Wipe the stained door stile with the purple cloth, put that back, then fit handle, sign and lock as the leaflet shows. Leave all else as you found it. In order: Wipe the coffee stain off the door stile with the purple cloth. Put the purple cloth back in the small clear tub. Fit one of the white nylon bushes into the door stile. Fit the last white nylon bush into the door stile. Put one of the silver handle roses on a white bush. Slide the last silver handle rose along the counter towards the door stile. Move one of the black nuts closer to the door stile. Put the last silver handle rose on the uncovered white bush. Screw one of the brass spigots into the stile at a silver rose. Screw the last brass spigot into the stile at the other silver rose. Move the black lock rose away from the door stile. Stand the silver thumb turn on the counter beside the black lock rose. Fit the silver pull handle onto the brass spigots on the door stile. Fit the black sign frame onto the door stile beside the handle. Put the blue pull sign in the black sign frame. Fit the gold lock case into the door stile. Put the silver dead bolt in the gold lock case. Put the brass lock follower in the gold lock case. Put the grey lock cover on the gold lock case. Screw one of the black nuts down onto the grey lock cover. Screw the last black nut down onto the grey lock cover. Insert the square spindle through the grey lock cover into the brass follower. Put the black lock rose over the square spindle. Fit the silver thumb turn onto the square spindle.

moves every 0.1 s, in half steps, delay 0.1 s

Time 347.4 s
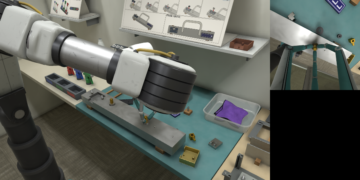C531 R501643429500600500570500429019t500484698i513508699m485508699e509550340

R498498501500394500500m499501500e503490501
R496498500500372500500t500498501i502501500m499501500
R497498499500364500500
R497498499500362500500e504486503
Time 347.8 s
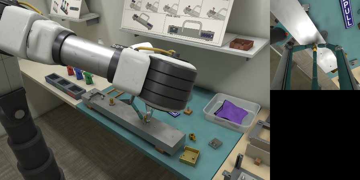C531 R501643429500600500597500475023t500482699i515509699m484509699e509549341

R497496499500360500500
R497496499500360500500
R496498500500360500500
R496498502502360499500
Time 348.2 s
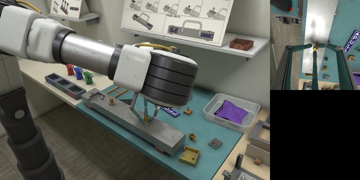C531 R501643429500600500586500552024t500481700i516510699m484509699e510547341

R498498501502360499500
R497498499500360500500e503486496
R497498499500360500500
R497496499500360500500
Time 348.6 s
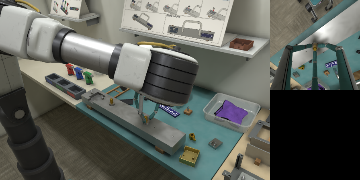C531 R501643429500600500514500599024t500481700i516510699m484509699e511545341

R497498499500360500500
R497496499500360500500
R497498499500360500500e503488501
R498498501500360500500
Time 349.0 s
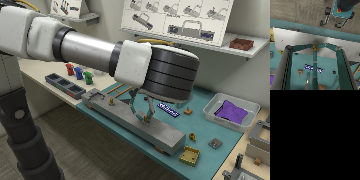C531 R501643429500600500439500579024t500481700i516510699m484509699e511544342

R498498501500360500500
R496498502500360500500
R496496500502360499500
R497496499502360499500
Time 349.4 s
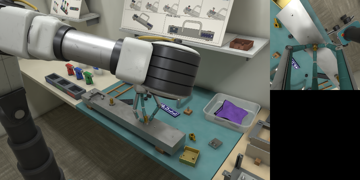C531 R501643429499600500401499512024t500481700i516510699m484509699e511543342

R497496499502360499500e502486499
R497498499499360498500
R498498501500360500500
R496498502500360500500
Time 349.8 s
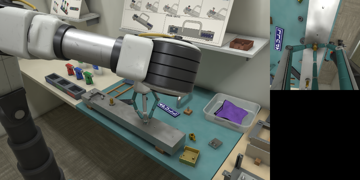C531 R501643429500600500422500438024t500481700i516510699m484509699e512541343

R497498499500360500500
R497498499500360500500
R497498499500384500500
R498496501500426500500
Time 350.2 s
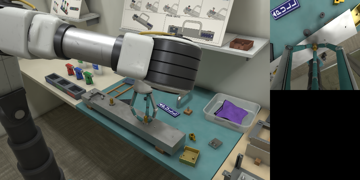C531 R501643429500600500487500401024t500481700i516510699m484509699e512541343

hold
hold
R496498500
hold
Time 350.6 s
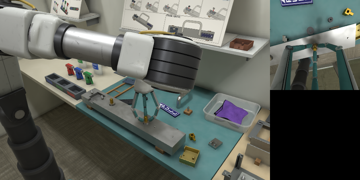C531 R501643429500600500502500400024t500481700i516510699m484509699e512541343

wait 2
R497498499t500505500i496498500m504498500
hold
Rt500505500i496498500m504498500
Rt500504500i496497500m504498500
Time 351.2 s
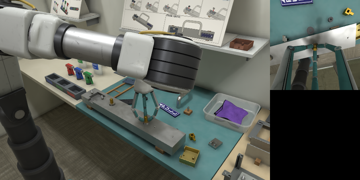C531 R501643429500600500502500400016t500486700i512508699m487507699e512541343

Rt500503499i498498499m502499499
Rt500509497i490494496m511494496
Rt500517493i480489491m520489491
Rt500521491i475486488m525486488
R497498499500524500500e500492496
R497498499500566500500i475486488
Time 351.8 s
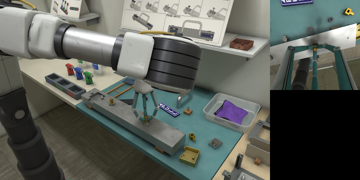C531 R501643429500600500500500400009t500489698i510506699m490506698e512541344

R497496499500604500500
R497496499500626500500
R496496497499634498500
R497496499499638498500
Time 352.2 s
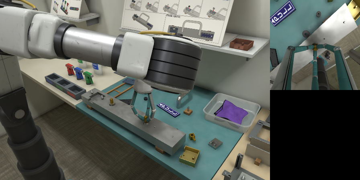C531 R501643429499600500449500414009t500490698i510506699m490506698e512541343

R496496500499638498500
R496496500500638500500i475488488m524484488e497502490
R496496500500638500500
R496496500500638500500i473490488m523482488
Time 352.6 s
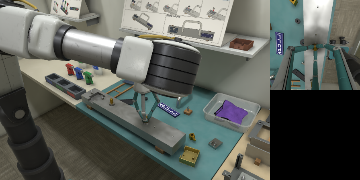C531 R501643429500600500403500475009t500490698i510504698m491507698e512543343

R496496500499638498500
R496496500499638498500
R496496500500640500500i473491488m523482488e497502495
R496496502500640500500
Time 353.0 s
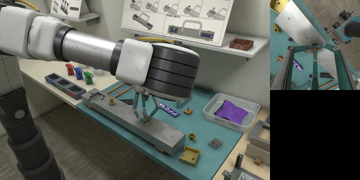C531 R501643429500600500414500551009t500490698i510504698m491507698e511544342

R496496502500640500500
R496496502500638500500
R496496502499638498500
R498496501499638498500i473491488
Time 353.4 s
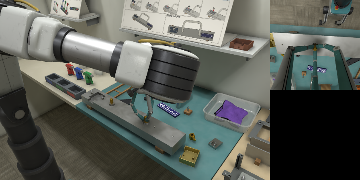C531 R501643429500600500485500599009t500490698i510505698m490506698e511545342

R498496501499638498500e498500492
R498496501500638500500
R498496501502638499500t500518493i472492488m523482488
R498496501500638500500
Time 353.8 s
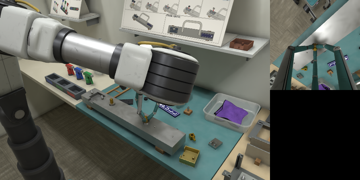C531 R501643429500600500551500586009t500489698i510505698m490506698e510546342

R498496501499616498500
R498496501500574500500
hold
hold
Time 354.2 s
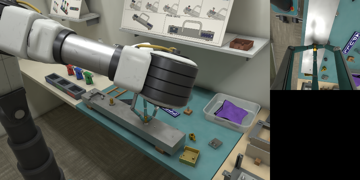C531 R501643429500600500591500542009t500489698i509505698m490506699e510548341

hold
Rm523481487
R497496499499506498500
R497496499499532498500
R497496499500556500500i471493487
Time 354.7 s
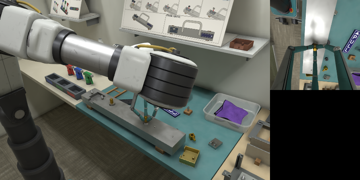C531 R501643429500600500591500540009t500489698i509505698m490506698e510548341

R497496499500554500500
hold
hold
Ri470495487m522479487
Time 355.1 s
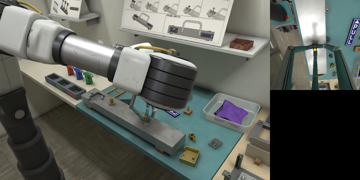C531 R501643429500600500599500516009t500490698i510504698m491507698e510548341

hold
hold
R497496499500532500500i469496487m521478487e501492497
R499496498500558500500
